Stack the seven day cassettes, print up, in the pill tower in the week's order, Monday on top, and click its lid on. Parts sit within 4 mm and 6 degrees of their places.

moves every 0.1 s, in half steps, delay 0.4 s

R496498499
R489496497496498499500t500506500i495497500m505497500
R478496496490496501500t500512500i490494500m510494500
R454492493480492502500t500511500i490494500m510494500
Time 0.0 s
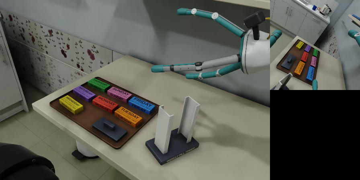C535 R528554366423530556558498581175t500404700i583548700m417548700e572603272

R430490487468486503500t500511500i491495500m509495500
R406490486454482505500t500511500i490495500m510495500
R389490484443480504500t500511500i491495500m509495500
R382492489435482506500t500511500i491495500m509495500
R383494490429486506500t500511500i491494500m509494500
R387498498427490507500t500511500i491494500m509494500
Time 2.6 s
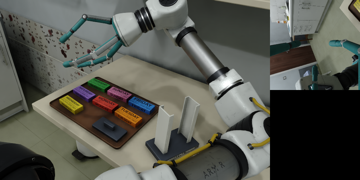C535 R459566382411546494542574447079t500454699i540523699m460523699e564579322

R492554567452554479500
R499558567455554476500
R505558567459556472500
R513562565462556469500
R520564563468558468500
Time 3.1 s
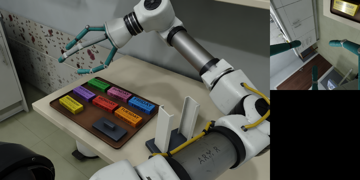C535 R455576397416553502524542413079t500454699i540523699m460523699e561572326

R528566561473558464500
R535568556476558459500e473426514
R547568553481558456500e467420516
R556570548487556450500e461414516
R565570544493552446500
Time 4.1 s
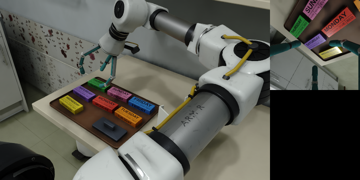C535 R469606422462589525458508409079t500454699i540523699m460523699e551545333

R529522508504512478500
R513512502
R504504499500502494500
R499500498
hold
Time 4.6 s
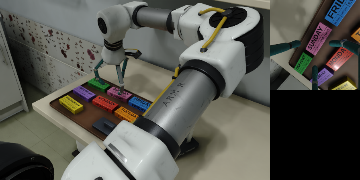C535 R485617428498595532444525421079t500454699i540523699m460523699e542534337

hold
hold
hold
R496496499
R493496498
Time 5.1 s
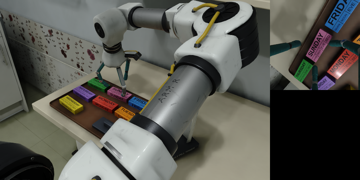C535 R489620428507594532443530424079t500454699i540523699m460523699e540533338

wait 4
R498502501496498499500
R498510501487498498500
R496522501478496496500
R496530501472496496500t500503500i498499500m502499500
R496538501474496495500i496498500m504498500
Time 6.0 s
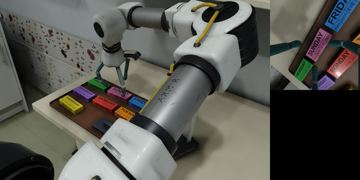C535 R488620428507594532443530423079t500454699i540523699m460523699e540533338

R496540501478498496500t500508499i489494499m511494499
R496538499t500504500i497498500m503498500
R498530499494500500500t500503500i497498500m503498500
R498518499t500501501i501500501m499501501
hold
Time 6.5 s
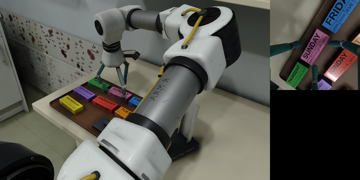C535 R488625428508598518446519418073t500457699i537521699m463521699e536536344

hold
Rt500503500i497499500m503498500
Rt500508500i492496500m508495500
Rt500512500i489494500m511494500
Rt500502500i489493500m511494500
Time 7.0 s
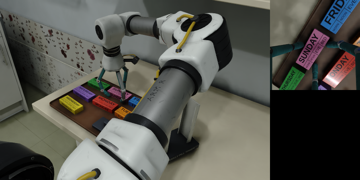C535 R488630427508599514446516417064t500462700i533519700m467519700e534540347

Rt500505498i496496498m504496498
Rt500512496i489492495m511492495
Rt500520495i482488493m518488493
Rt500520495i482487493m518487493
Ri486487495m514487495
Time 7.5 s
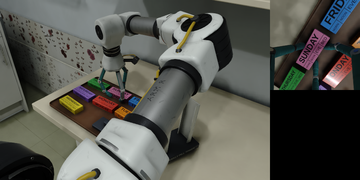C535 R488630427508599514446516417049t500466701i525516700m475516700e534540347

hold
Rm509488496
hold
hold
R498484499
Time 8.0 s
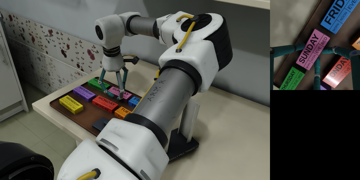C535 R488630427508599514446516417036t500467699i514515697m486515697e534540347

R499466498504498499500
R502442491515496500500
R507424481525492499500e537452448
R521414458537484498500
R540410436543474492500
R555412411546464485500
R567416395542458479500
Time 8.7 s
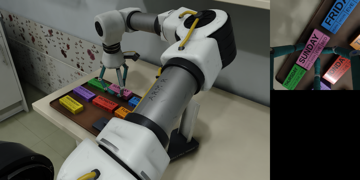C535 R488625427508598518447519417036t500467699i514515697m486515697e535538345

R573420387531454472500e587470335
R577422386519452465500e576482338
R579422385507452460500e558488348
R581426385496452457500e550502356
R585428384484452461500e543516362
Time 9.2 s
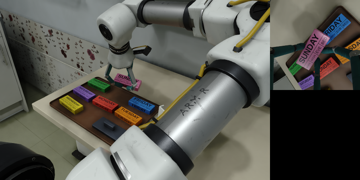C535 R498607415509588547467547418036t500467699i514515697m486515697e550526322

R585430386473452466500e538526374
R585436390464452477500e533534390
R582444397455452488500
R578456409451454502500
R570468419447456511500
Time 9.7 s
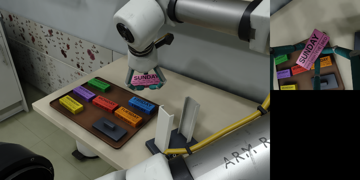C535 R515592392514584552509552415036t500467699i514515697m486515697e562524290

R561482432451462518500
R552496441458468519500
R536510458469478515500
R521520473481486508500
R507518488
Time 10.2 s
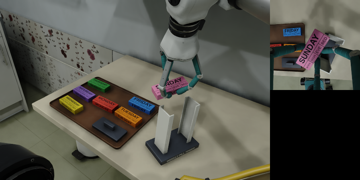C535 R529584372506595531536527411036t500467699i514515697m486515697e568531274

hold
R498502499
hold
hold
R498498499500500500500
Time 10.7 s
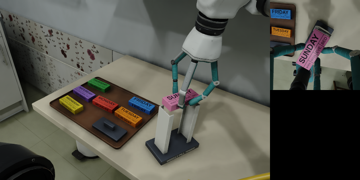C535 R536587363493599511548513413036t500467699i514515697m486515697e570536273

R496500499
R496504501
R496508501e501504498
R496510501e501504498
R496512501e502504493
R496514499
R498512499
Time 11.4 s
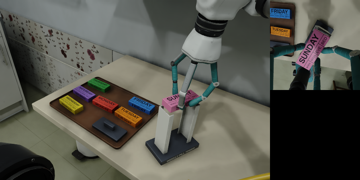C535 R536587363493599511548513413036t500467699i514515697m486515697e570536273

hold
R498502499
hold
hold
R496510499501500498500
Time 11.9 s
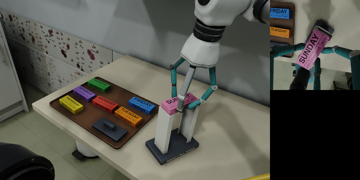C535 R536590363493599511548513413036t500467699i514515697m487515697e570536273

R496526499
R496550499501500496500
R498572499
R498594499
R498606499e514540492
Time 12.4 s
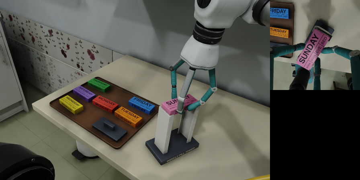C535 R536592363493599511548513413036t500467699i514515697m487515697e570536273

R498608499e513540494
R498602499e512536492
R496588499e510534499
R496574499e510530497
R496554499e506522500
